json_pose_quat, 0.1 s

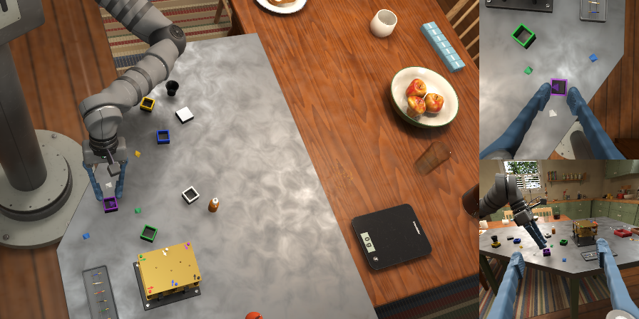R 455 -263 1031, 60 80 -7, 80 -59 11, 124. L 552 4 921, 32 -20 -93, -53 -85 0, 29. Camera 1018 -312 2192, -22 44 -87, 69 70 18
{"right": {"position": [0.455, -0.263, 1.031], "rotation": [0.272, -0.636, -0.362, -0.624], "gripper": 0.124}, "left": {"position": [0.552, 0.004, 0.921], "rotation": [0.051, 0.943, -0.271, 0.183], "gripper": 0.029}}

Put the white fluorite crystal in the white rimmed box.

{"left": {"position": [0.527, 0.021, 0.915], "rotation": [0.067, 0.919, -0.349, 0.172]}}
